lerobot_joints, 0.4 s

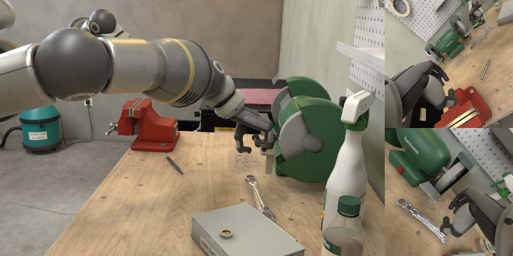R joints 134 10 -113 75 -107 56 -109, 781 42 114, 10 1 -100, 99 9 10, 11, tips 14 23 91, 15 56 92, 6 36 62, -8 34 55, -18 33 50. L joints -4 81 60 133 84 -82 29, 504 352 199, 10 -1 -99, -99 12 -10, 12, tips 14 -22 90, 14 -57 92, 5 -36 62, -8 -34 56, -17 -33 50. Torso joints 167. Camera 652 -742 419, -1 95 -30, 100 1 1
{"right_j1.pos": 133.7, "right_j2.pos": 9.6, "right_j3.pos": -113.5, "right_j4.pos": 75.3, "right_j5.pos": -107.1, "right_j6.pos": 56.2, "right_j7.pos": -108.7, "right_grip.pos": 14, "right_thumb_x.pos": 14.2, "right_thumb_y.pos": 22.6, "right_thumb_z.pos": 90.6, "right_index_x.pos": 14.5, "right_index_y.pos": 56.3, "right_index_z.pos": 91.9, "right_middle_x.pos": 5.5, "right_middle_y.pos": 36.1, "right_middle_z.pos": 62.0, "right_ring_x.pos": -8.2, "right_ring_y.pos": 33.5, "right_ring_z.pos": 55.4, "right_little_x.pos": -18.4, "right_little_y.pos": 33.3, "right_little_z.pos": 49.5, "left_j1.pos": -3.6, "left_j2.pos": 80.8, "left_j3.pos": 60.4, "left_j4.pos": 132.9, "left_j5.pos": 84.3, "left_j6.pos": -82.1, "left_j7.pos": 29.5, "left_grip.pos": 15, "left_thumb_x.pos": 14.1, "left_thumb_y.pos": -22.1, "left_thumb_z.pos": 90.3, "left_index_x.pos": 14.2, "left_index_y.pos": -56.9, "left_index_z.pos": 91.6, "left_middle_x.pos": 5.3, "left_middle_y.pos": -36.3, "left_middle_z.pos": 62.2, "left_ring_x.pos": -7.9, "left_ring_y.pos": -33.6, "left_ring_z.pos": 55.7, "left_little_x.pos": -17.5, "left_little_y.pos": -33.1, "left_little_z.pos": 50.0, "t1.pos": 167.3}

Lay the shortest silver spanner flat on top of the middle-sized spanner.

{"done": true}
